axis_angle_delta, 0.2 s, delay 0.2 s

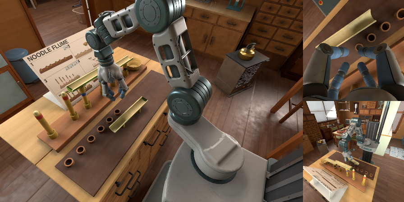R 541 -62 146, -22 3 -98, 97 10 -21, 37, tips 0 -28 157, 28 0 157, 0 28 157, -28 0 157. Base. Camera 153 318 694, 31 -59 -74, -85 -53 6

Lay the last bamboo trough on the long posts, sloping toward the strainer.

position: -2.2 -0.2 -2.3; rotation: 0.21 0.29 0.93 28.3; gripper: 3.6; thumb: 0.0 0.0 0.0; index: 0.0 0.0 0.0; middle: 0.0 0.0 0.0
base: 0.0 0.0 0.0
